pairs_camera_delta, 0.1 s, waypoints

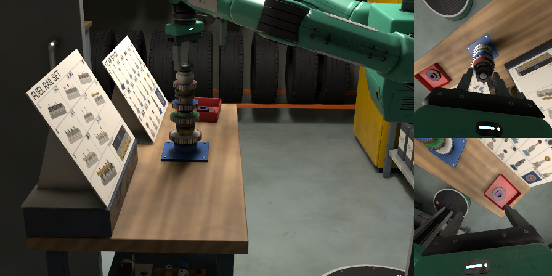R 13 -328 1829, 0 93 36, -69 -26 68, 99. L -63 -211 1598, 0 93 36, -69 26 -68, 48. Camera 1540, 1 -93 -36

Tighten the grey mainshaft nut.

R: position x=+0 y=+0 z=+1 rotation rx=+0.1 ry=+0.1 rz=+0.1 | L: position x=+0 y=+1 z=-1 rotation rx=+0.3 ry=-27.5 rz=-10.6
